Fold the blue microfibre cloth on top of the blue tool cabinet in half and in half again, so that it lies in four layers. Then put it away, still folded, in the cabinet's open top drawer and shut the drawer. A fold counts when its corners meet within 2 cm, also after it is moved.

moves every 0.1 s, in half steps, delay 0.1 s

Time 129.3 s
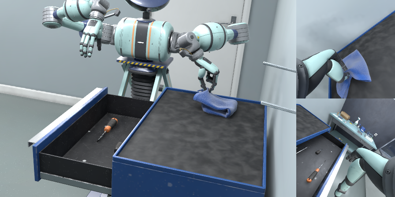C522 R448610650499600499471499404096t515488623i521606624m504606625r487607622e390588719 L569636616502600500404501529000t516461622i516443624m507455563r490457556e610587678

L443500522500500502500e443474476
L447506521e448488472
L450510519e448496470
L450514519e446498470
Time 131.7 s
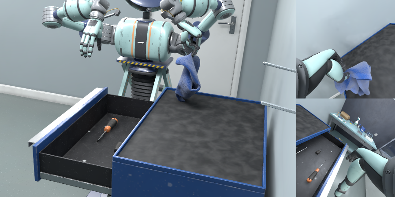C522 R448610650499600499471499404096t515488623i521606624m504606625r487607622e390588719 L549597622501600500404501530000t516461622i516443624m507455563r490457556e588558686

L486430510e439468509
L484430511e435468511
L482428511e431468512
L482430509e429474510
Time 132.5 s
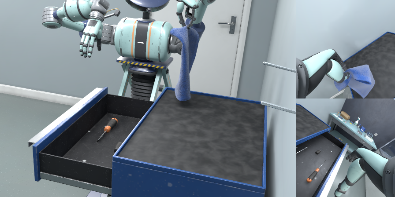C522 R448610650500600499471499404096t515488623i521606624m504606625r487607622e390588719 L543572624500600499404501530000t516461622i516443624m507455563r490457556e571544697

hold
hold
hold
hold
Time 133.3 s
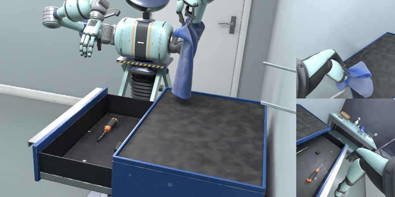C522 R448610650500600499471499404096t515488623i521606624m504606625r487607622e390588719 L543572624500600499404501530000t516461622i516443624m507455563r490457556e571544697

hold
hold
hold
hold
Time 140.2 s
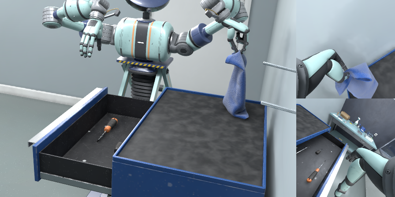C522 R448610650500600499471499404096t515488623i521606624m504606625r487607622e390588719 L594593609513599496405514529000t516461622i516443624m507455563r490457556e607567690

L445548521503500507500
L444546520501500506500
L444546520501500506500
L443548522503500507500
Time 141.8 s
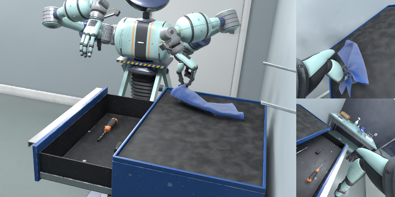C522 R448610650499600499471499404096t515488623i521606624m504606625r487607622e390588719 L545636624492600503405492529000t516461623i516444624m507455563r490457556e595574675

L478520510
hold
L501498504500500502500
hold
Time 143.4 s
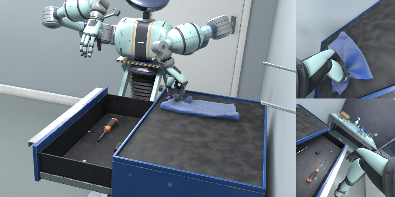C522 R449610650499600499471499404096t515488623i521606624m504606625r487607622e390588719 L536648617486599503403485519004t515466623i516439624m507456567r490459559e586579668

L493496505t500512501i499489501r500501506
L493496505
L495496505
L495494505
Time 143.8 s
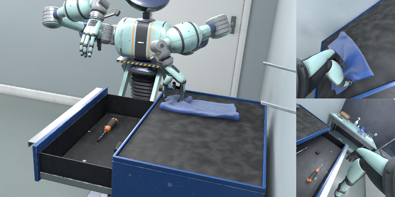C522 R448610650499600499471499404096t515488623i521606624m504606625r487607622e390588719 L535647618486599503403485519026t515482625i515424626m506457574r490460566e585578668

hold
Li500501500
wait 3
Ri499500500m500493500r500499500
Ri497500500m500467494r500480501
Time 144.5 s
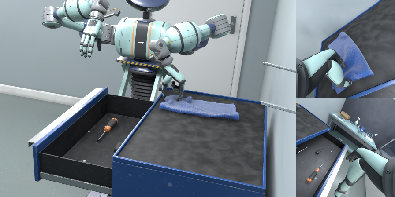C522 R448610650499600499471499404096t515488623i521606624m504606625r487607622e390588719 L534646618486599503403485519026t515482625i515425626m506457574r490460566e584578668

Ri495500500m501444473r501448487
Ri495500500m502449457r502437457
Rm501472460r502457447
Rm501492478r502485460
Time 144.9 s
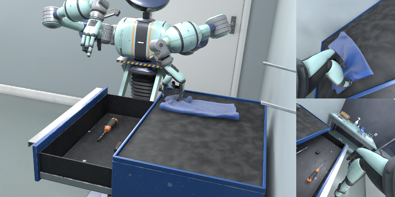C522 R448610650500600499471499404073t515488623i516605624m505547592r489545595e390588719 L534646618486599503403485519026t515482625i515425626m506457574r490460566e584578668

Rm501497493r501498486
Rm500499494r500500495
Rr500501497
Rr500501497
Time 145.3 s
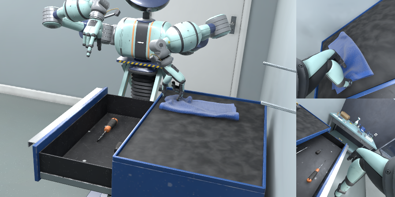C522 R448610650499600499471499404072t515488623i515605624m506543578r490539569e390588719 L534646618486599503403485519026t515482625i515425626m506457574r490460566e584578668

hold
hold
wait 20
Rt500501501i500493502 L499470504i500499500
Rt500504502i500490502 L503442505t500501500
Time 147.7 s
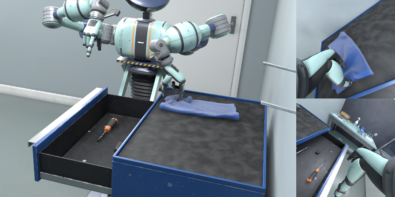C522 R448610650500600499471499404072t515488623i515605624m506543574r490540566e390588719 L534646618486599503403485519026t515482625i515425626m506457574r490460566e584578668

Rt500508501i500488501 L517426505498502500500
Rt500510501i500489500 L535430506498508498500
Rt500511500i500489500 L541448507499520496500e516486515
R506498503t500511500i500496500 L541474507499532496500
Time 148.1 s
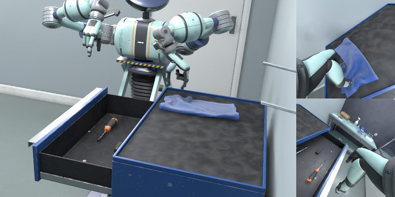C522 R448610650500600499471499404052t515499624i515589625m506543574r490540566e390588719 L540631618487599503404487526027t515483625i515424626m506457574r490460566e589573674

R522500502500498498500t500510500i500496500 L546490506497538495500
R543500500499498496500t500509501i500490500r500500499 L556496506497538495500
R569500498499496496500t499500500i500499500r500500501 L562498505497536495500
R586502497499494494500t500501500i500501500r500500501 L564498507497536495500
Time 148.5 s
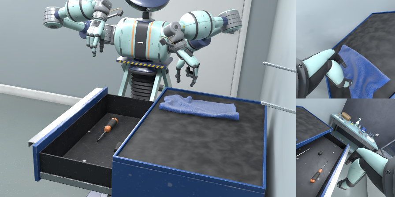C522 R454611650502600499472500404038t515509625i515581626m506543574r490540566e392588717 L549630619491600503413490549028t515483625i515424626m506457574r490460566e599574678

R592502496497494493500 L564496507497536495500
R590504496497494491500 L562496507497538495500
R590506496497494491500r500500499 L561498509497538495500e550532527
R590512496499494494500i500499500 L561498509497536495500e550540527
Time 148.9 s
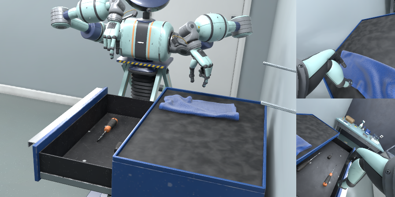C522 R476612648507600498477500403040t515509625i515584626m506543574r490540567e405586707 L564630620495600502432495574028t515483625i515424626m506457574r490460566e618583688

R589518494499496494500t500503500i500495500 L557498508497536495500e547552523
R589522492497496493500t500504500 L554500508497538495500e543562520
R587526491497494495500i500495500 L551502509499538496500
R585530491499494496500t500503500i500496500 L551504509499536496500
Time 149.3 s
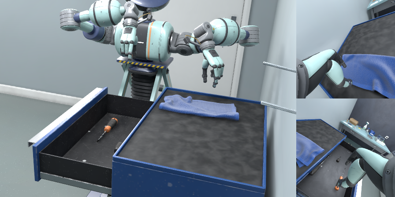C522 R493616647511599498480500402035t515512625i515580626m506543574r490540566e415586701 L574630621499600501452499588028t515483625i515424626m506457574r490460566e627593694

R585534491499496496500t500503500 L555506510498538498500
R581536490499496496500t500503500 L559510511498538500500
R583538490497496495500t500499500 L559512513500538500500
R581538490497496495500t500505499i500493499e558518480 L555514512500538500500
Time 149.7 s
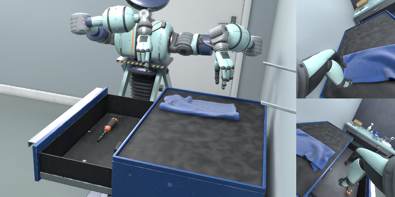C522 R511624644514599498484500401031t515515625i515577626m506543574r490540566e429589695 L586632623500600499477501597028t515483625i515424626m506457574r490460566e636607704

R579538490499494496500t500501500i500499500e559498490 L549514511500538500500
R573532491499496496500t500504500i500497500e560488496 L545514510500536500500
R560526493498498498500t500501500i500503500e549498497 L537512511500530500500
R545520496498498498500 L529508509500524498500
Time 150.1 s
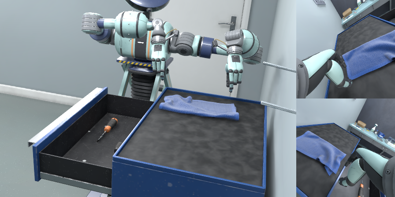C522 R528632641516599497487500401026t515518624i515574625m506543574r490540566e445587694 L597635625499600499506501600028t515483625i515424626m506457574r490460566e641622714

R522510500498498498500 L515504505
Rt500499500 L503502505500504500500
L497498504
hold
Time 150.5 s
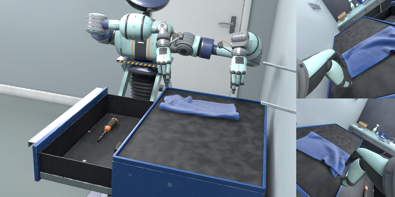C522 R531634641517598497488499401027t515518624i515576625m506543574r490540566e447588693 L599636625500600499512501599028t515483625i515424626m506457574r490460566e641623715

hold
R502498502
R500502498t500504500i500497500 L500502500t500496500i500505500
R501510492t500507500i500494500 L497508493t500492500i500508500
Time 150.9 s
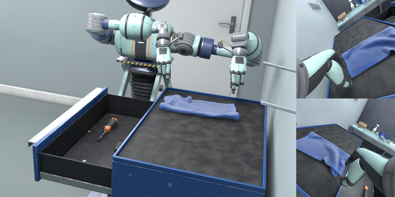C522 R531634641517598497488499401028t515517624i515576625m506543574r490540566e447588693 L599636625500600499512501599027t515483625i515424626m506457574r490460566e641623715

R503520482498502498500t500510500i500491500 L497516483t500489500i500511500
R503528474t500511500i500489500 L494524475t500489500i500507500
R501532470498502498500t500503499i500497499 L493530472t500496500i500507500
R503532470499502496500t501514496i502485496m500500498r500500498 L492528474t500499500i500503500
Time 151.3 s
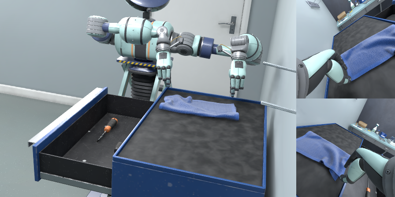C522 R532638636518598496487499401012t515528624i516566625m506543574r490540566e448591692 L598641620500600499512501599011t515471625i515434626m506457574r490460566e641622713

R502530476t499500500i499499500m500500501r500500501 L495526481t500496499i500507498r500500499
R503526484t499500501i499500501r500500501 L496522487t500499500i500501500
R503522492r500500501 L499522494t500498500
R503522496t501513496i502487496m500500498r500500498 L500522498i500498500
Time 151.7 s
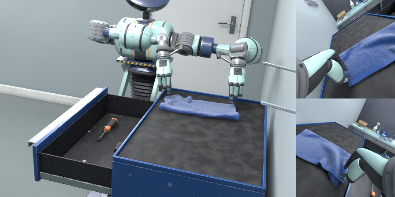C522 R532646630520598496486499401008t515530624i515564625m506543574r490540566e450596691 L596647615500600499512501599007t515469624i516438626m506457574r490460566e640619711

R500522498t500500501i500500501m500501500r500500499 L500520502r500500501
R500520502t500502500i500499500 L499518504
R499514504t501509498i501493498m500500499r500500499 L501512504
Rt500497501i499502501m500500501r500500501 L501504504
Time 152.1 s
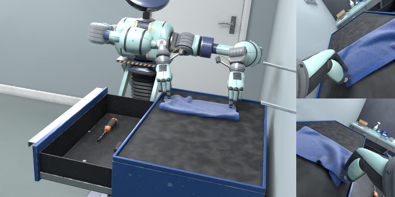C522 R532650630520598496486499401000t515536623i516558624m506544574r490540565e450598690 L596651615500600499512501599006t515469625i516438625m506457574r490460566e640620712

Rt500495501i499504501
Rm500500501
L502500502i499500501
hold
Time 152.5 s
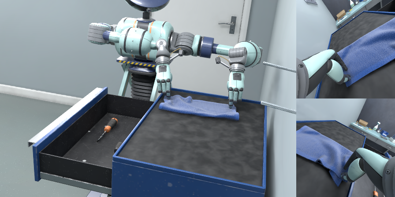C522 R532650630520598496486499401005t515533624i516561625m506544575r490540566e450598690 L596651615500600499512501599006t515468624i516438625m506457574r490460566e640620712

hold
R501498504 Lt500501500
Li500499500
R501498504
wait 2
Li499498500
R501500504
R501502504
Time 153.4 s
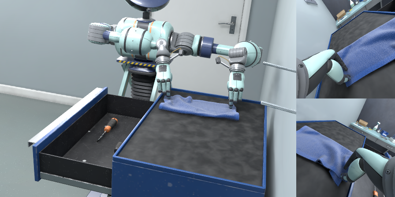C522 R532650630520598496486499401006t515532624i515562625m506544575r490540566e450598690 L596651615500600499512501599006t515469624i515438625m506457574r490460566e640620712

L501500504
R502502502 L501502504
hold
hold
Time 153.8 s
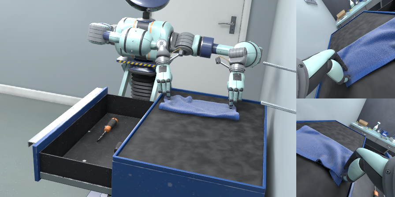C522 R532650630520598496486499401006t515532624i515562625m506544575r490540566e450598690 L596651615500600499512501599006t515468624i515438625m506456574r490460566e641620712

R499500504 Lt499501500
hold
Rt500499500
R502500502
Rt499498501
Ri500502501
R502502502
Rt499499500i499502501
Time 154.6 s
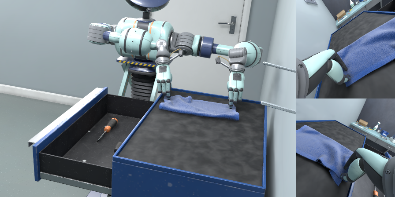C522 R532650630520598496486499401006t515532625i516562626m506544574r490540566e450598690 L596651615500600499512501599006t515468624i515438625m506456574r490460566e641620712

Lt500502501
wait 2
Rt500503500i500497500 L500502500t500497500i500503500
R500502498t501506498i501494498m500500499 L500502498t501496499i501503499r500500499
R499502496t501511497i502488496m500500497r500500497 L501502496t501490497i501509497m500500498r500499498
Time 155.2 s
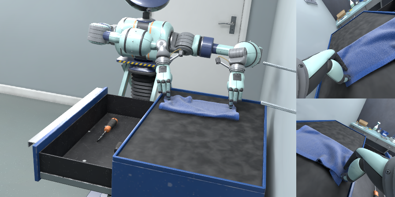C522 R532651630520598496486498401003t515534624i516560626m506544574r490540566e450599690 L596651615500600499512501599004t515467625i516440625m506457574r490460566e640620712

R499502494t501514496i502485495 L499502496t501485495i502513495m500500497r500500497
R499500496i502489496m500500497r500500497 L499500496t501487496i502512496r500500497
Rm500500497r500500497 Lm500500497r500500497
R500500502t501510497i502491497m500500497 Lm500500497r500500497
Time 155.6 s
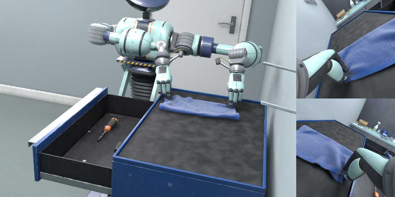C522 R532651629520598496486499401000t516539623i517554624m506544571r490540563e450599690 L596652614500600499512501599000t515461623i517445623m506456571r490460563e640619711

Rm500500497r500500497 Lm500500497r500500497
Rm500500497r500501497 Lt501491497m500500497r500500497
Rt500511496i501490496m500500497 Lm500500497r500499497
Rm500500497r500501497 Lm500500497r500499497
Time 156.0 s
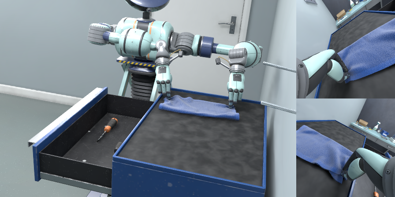C522 R532651628520598496486499401000t516539623i517553624m506544567r490541559e450599690 L596652614500600499512501599000t515461623i517445624m506456568r490460559e640619711

R502492502m500500497r500501498 L500492502m500500497
R502478502 L500476500i501509497m500500497r500499498
R502466502500500498500m500501498r500501499 L498462500498502500500m500499498
R501458504r500501499 L498454500t501490497m500499498r500499499
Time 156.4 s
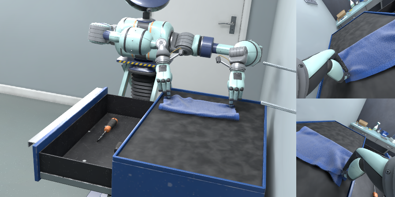C522 R532648628520598496486499401000t516539623i517553624m506544564r490542557e450598690 L596649613500600499512501599000t515461623i516445624m506456564r490458556e640618710

R499458504 L500456502r500499499
R499462504 L500460502i502509497
R500472502 L500470502
Lt501489496i502510496
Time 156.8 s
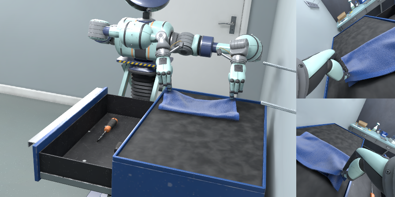C522 R532640628521598496486499401000t516539623i517553624m506545563r490543556e450594691 L596640613500600498513502599000t515460623i517445624m506455563r490457555e639616709

hold
hold
hold
R503474507494500497500 L508476501496504501500
R506448511489502496500 L516452501489510502500
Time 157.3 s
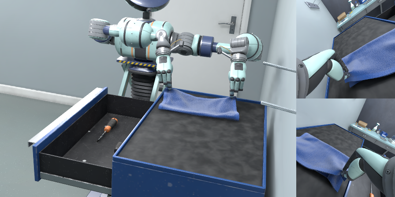C522 R532639628521598496486499401000t516539623i517553624m506545563r490543556e450593691 L596639613500600498513502599000t516460623i517445624m506455562r490457555e639615708

R507426516485502493500 L522430504487514504500
R511420518483502493500 L523422506485516503500
R511414518483502493500 L523418508485516503500
R511416520485504493500e499462516 L520420512487514502500
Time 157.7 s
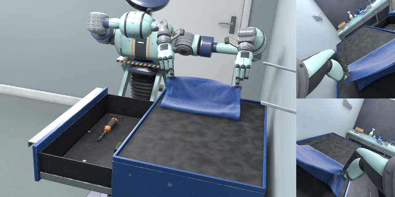C522 R534624630525595484484488402000t516539623i517553624m506545563r490543556e449587694 L600625612497599488523512597000t516460623i517445624m506455562r490457555e640615710

R510420524485504491500e500452522 L520422516487510502500
R510426526485504491500 L517426519489506504500
R511426528485506493500e500464520 L514428523491502504500
R511430528487506494500e506458525 L512432524491500503500
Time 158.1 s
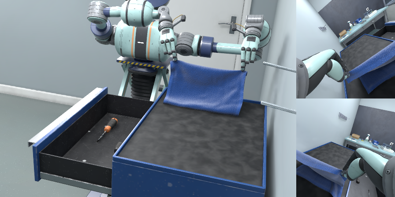C522 R537605635531591472479478405000t516539623i517553624m506545563r490543556e449573700 L604607615494598480528521593000t516460623i517445624m506455562r490457555e640614710

R513432529487504494500e506460525 L512432526491500503500
R511434528489504494500e502472521 L512434526491500503500
R511432530489504494500e505464527 L512432526494500501500
R511430530487506494500e507462532 L511432528494500501500
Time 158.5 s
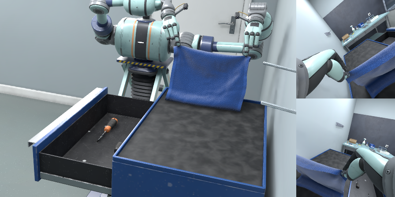C522 R539593640533587464476471407000t516540623i517553624m506545563r490543556e450565706 L606595619492596474528527592000t516460623i517445624m506455562r490457555e640612710

R511430530487506494500e506472525 L511432528491500503500
R511434530489504494500e505482517 L511434528491500503500
R510440526491504494500e506480521 L510442524493500503500
R508452522491504494500e508478526 L507452519496500501500i501510496
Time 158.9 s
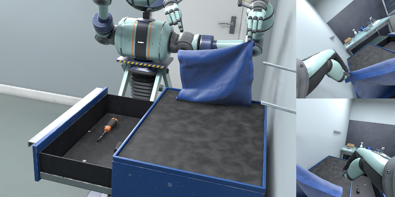C522 R541577646536582455470464412000t515541623i517551623m506545563r490543556e453554716 L609580625491594468528533590000t516458622i517447623m506455562r490457555e639606709

R505472515t500498502i499504502m500499511r500497510e504490513 L504472513i501508497
Rt500500502i500502502 Lt501492497
Ri500500502 Lt500504502i499495502m500501512r500503511
Rt500503500i500497500m500500503 Lt499501502i499498502
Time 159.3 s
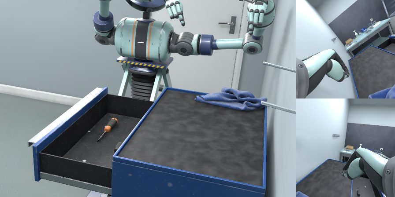C522 R542574647537580452469462413000t515540625i517554626m506544573r490540565e454551719 L609576626491594468528534590000t515458623i517447624m506456565r490458557e638605709

Rt500505499i500496499 Lt500500502i500499502
Rt501511496i502490496m500500498r500501498 L501498504t500497501i500503501
R501498506t501510497m500500497r500500497 Lt500498500i500504500
Rt501505499i501496499m500500497r500500497 L501498504t501493498i501507498m500500499r500500499
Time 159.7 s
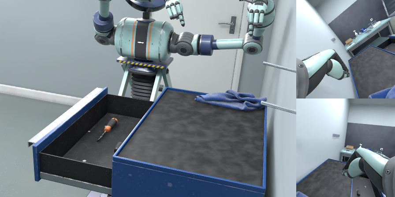C522 R542574647537580452469462413000t515542624i517552625m506544572r490540564e454551719 L609576626491594468528534590000t515459625i516446626m506456574r490460566e638605709

Rm500500497r500500497 Lt501487495i502513495m500500497r500500497
Rm500500497
Rt500504498m500500497r500501498 Lt501494498i501505498m500500497r500500497
Lt501496499m500500497r500500497
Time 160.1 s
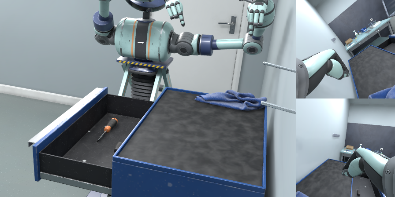C522 R542574647537580453469462413000t515542625i517553626m506544569r490540561e454551719 L609576626491594468528534590000t515457624i516447626m506456572r490460563e638605709

R489500504502500502500t500502499i500498499 Lt501497499i501503499
R466504506507498507500t500492500i499508500m500500503r500500502 Lt500505500i500496500m500500501r500500501
R440510507512496510500t500479501i498522501m500500505r500499505 L495506505500496500500t500515500i499487500m500500504r500500504
R415516509516494515500t500475500i498523500m500500506r500499505 L484520507504488501500t500518500i498484500m500500505r500500505
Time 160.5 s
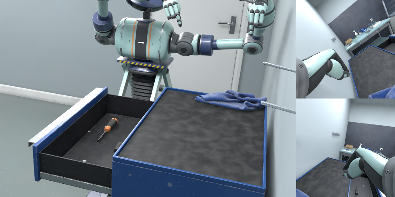C522 R535575648534584457472465411003t515535625i516561626m506544571r490541562e448551719 L609577626491594468527534590000t515462624i516443626m506456571r490460563e638605709

R403518509517494517500i499518499m500500502 L474536512506478501500m500500502
R401520511519494520500m500500502 L469550515508470501500m500500501
R403526511521494520500i500503500r500500501 L467558516510466502500
R405532509521494520500 L465560516510464502500
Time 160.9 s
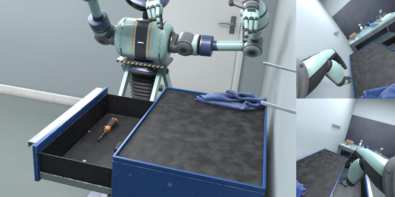C522 R516579649525591467479472406030t515516624i515578625m506543574r490540566e435552720 L604585628495596471511530595018t515476624i515430626m506456574r490460566e639608710

R408538506520494516500i500499500 L462560518510464502500
R410542504518496511500t500501500 L460560517510464502500
R412550505517498509500 L463560516510464502500
R414556505517498509500e438540497 L463562516510464502500
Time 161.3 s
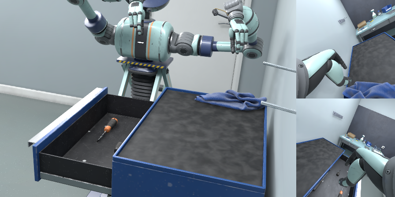C522 R493590650515597483485485402029t515516624i515577625m506544574r490540566e416559720 L595600632502598478481522596018t515476624i515430626m506456574r490460566e639610709

R420560504517498507500e441540498 L465560516509466504500
R420562504517498507500 L465560516509464504500t500499500
R428556503515498507500 L465558516510464502500
R443546502513498506500 L465558514510464502500
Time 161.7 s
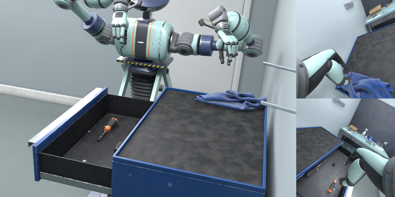C522 R476603651510599494487496401029t515517624i515577625m506544574r490540566e404566722 L587614635505599486456514589018t515476624i515430626m506456574r490460566e637607705

R465530502 L467556514510466502500
R485512503504500503500 L469558515509466504500
L469564515507466505500
L467576512507466507500e465470455
